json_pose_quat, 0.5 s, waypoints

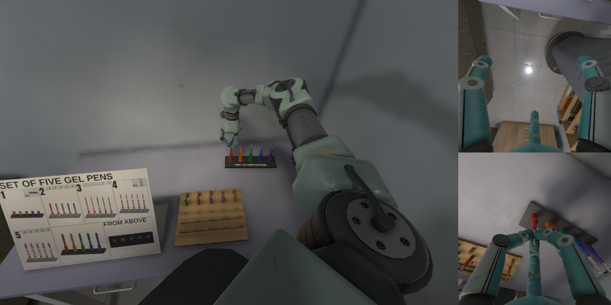R 547 -536 117, 1 1 -100, -72 -69 -1, 3, tips 0 -11 147, 8 4 146, -8 4 147. L 359 269 369, 0 1 -100, 0 -100 -1, 142, tips 0 82 147, 71 -41 147, -71 -41 147. Base. Head -45 42. Camera 85 -59 668, 52 -52 -67, -71 -71 0
{"right": {"position": [0.547, -0.536, 0.117], "rotation": [0.004, -0.920, 0.392, -0.001], "gripper": 0.003, "thumb": [0.000, -0.011, 0.147], "index": [0.008, 0.004, 0.146], "middle": [-0.008, 0.004, 0.147]}, "left": {"position": [0.359, 0.269, 0.369], "rotation": [0.003, -1.000, 0.002, -0.001], "gripper": 0.142, "thumb": [0.000, 0.082, 0.147], "index": [0.071, -0.041, 0.147], "middle": [-0.071, -0.041, 0.147]}, "base": [0.000, 0.000, 0.000], "head": [-0.783, 0.734]}

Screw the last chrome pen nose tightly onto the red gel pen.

{"right": {"position": [0.549, -0.536, 0.118], "rotation": [0.003, -0.991, -0.132, -0.002], "gripper": 0.000, "thumb": [-0.001, 0.004, 0.138], "index": [-0.005, -0.004, 0.137], "middle": [0.007, -0.008, 0.136]}, "left": {"position": [0.359, 0.268, 0.369]}}
